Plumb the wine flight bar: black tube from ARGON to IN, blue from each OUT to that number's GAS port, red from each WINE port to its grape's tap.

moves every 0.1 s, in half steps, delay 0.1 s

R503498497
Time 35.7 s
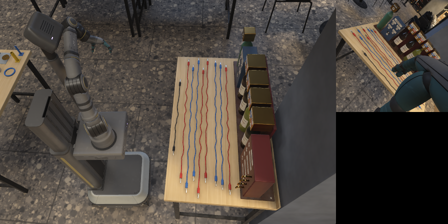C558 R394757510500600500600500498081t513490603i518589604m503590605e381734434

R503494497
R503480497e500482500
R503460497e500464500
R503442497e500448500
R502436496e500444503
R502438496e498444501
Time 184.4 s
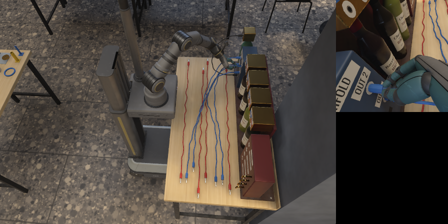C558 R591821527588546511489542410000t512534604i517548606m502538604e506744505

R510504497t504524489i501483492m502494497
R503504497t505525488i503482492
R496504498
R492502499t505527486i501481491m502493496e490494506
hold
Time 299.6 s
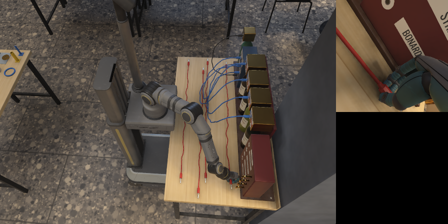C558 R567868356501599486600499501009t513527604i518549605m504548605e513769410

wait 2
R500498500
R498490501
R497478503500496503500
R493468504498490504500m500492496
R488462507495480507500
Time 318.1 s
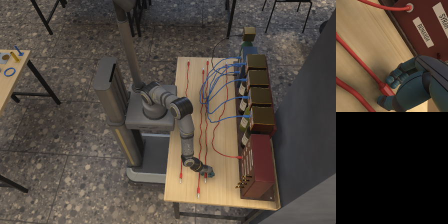C558 R533868366499599486599499490022t513522604i518557605m503557605e500752407

Ri500496500m500495500
Rt500504500i500495500m500495500
Rt500504500i500495500m500495500
Rt500504500i500495500m500495500
Rt500499500i500493500m500499500
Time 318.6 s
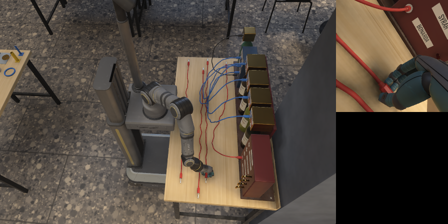C558 R533868366500599486599499490013t513527605i517554606m503551606e500752407

Ri500492499m500500499
Ri500491499
Ri500490499
Ri500491499
Rt500506499i500493498m500499500
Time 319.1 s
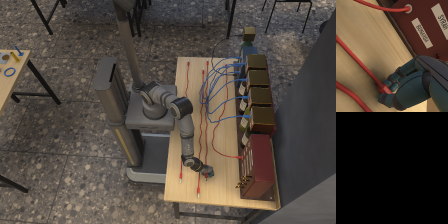C558 R533868366500599486599498490013t513524605i518550607m503551605e500752407

Rt501514496i499489495m500496499
Rt502521493i499484493m500494498
Rt502520492i499483492
Ri499482492m501493497
hold
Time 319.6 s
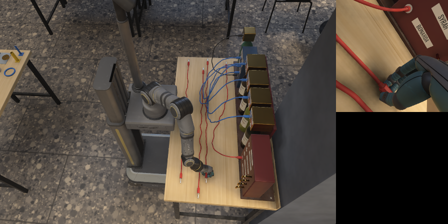C558 R533868367500599486599499490009t512527604i515549606m503549605e500752407

hold
Rt503520492m500495498
hold
hold
R497500497
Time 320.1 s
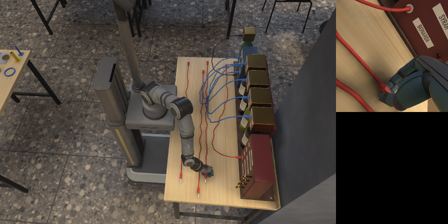C558 R533868367500599486600499490009t512527604i514548606m503548604e500752407

R497492497
R499480498500496503500
R501464502498490504500t502518494i503485494m500497499
R504452505497480505500t501515495i503487495m500498499
R505448506494470508500
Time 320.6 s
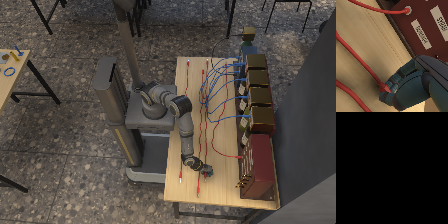C558 R533864367498599485600501494010t512527604i516549606m503549605e499748408

R509448511492462509500i501488496
R512452514492456512500t502515496
R517456517492454512500
R520458520492452512500
R524460522492452512500
